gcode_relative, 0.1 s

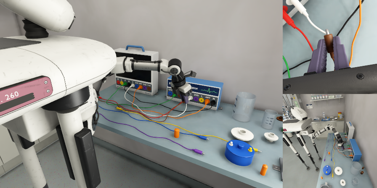R 780 -213 81, 35 -19 -92, -48 -88 0, 13. Base. Camera -103 -472 535, 77 47 -42, 51 -86 -2

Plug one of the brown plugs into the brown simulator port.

G91 G1 X9.2 Y10.3 Z-0.5 A-0.2 B0.0 C4.0 S0.0
